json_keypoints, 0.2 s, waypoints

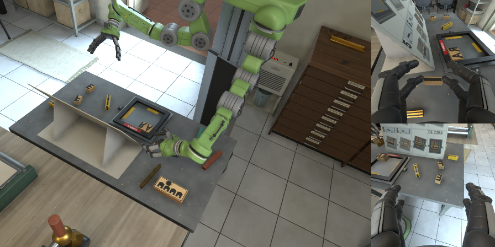R 420 -448 138, 69 40 -60, 50 -86 0, 126, tips 18 -74 147, 18 74 147, -18 74 146, -18 -74 147. L 608 104 87, 8 -83 -55, -100 -8 -2, 58, tips 18 37 147, 18 -37 147, -18 -27 146, -18 27 147. Base. Camera 1123 582 1007, -56 -37 -74, -66 74 14
{"right": {"points": [337.4, -495.7, 210.2, 383.4, -384.4, 137.9, 456.8, -510.7, 137.7], "thumb": [18.4, -73.7, 146.9], "index": [18.4, 74.3, 146.8], "middle": [-18.4, 74.0, 146.3], "ring": [-18.4, -73.6, 147.1]}, "left": {"points": [598.6, 203.7, 152.8, 569.0, 101.0, 85.7, 646.4, 106.9, 87.6], "thumb": [18.4, 36.7, 146.8], "index": [18.4, -37.0, 146.5], "middle": [-18.4, -27.4, 146.5], "ring": [-18.4, 27.1, 146.7]}, "base": [0.0, 0.0, 0.000]}

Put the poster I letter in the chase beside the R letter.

{"right": {"points": [336.9, -495.5, 210.6, 383.0, -384.2, 138.3, 456.2, -510.6, 138.1], "thumb": [18.4, -72.8, 146.7], "middle": [-18.4, 73.8, 146.7], "ring": [-18.4, -73.5, 147.1]}, "left": {"points": [564.6, 169.2, 160.7, 541.6, 64.9, 93.5, 618.9, 75.1, 96.5], "thumb": [18.4, 36.8, 146.9], "index": [18.4, -37.3, 146.5], "middle": [-18.4, -7.7, 140.3], "ring": [-18.4, 7.1, 140.7]}, "base": [0.0, -0.1, 0.000]}
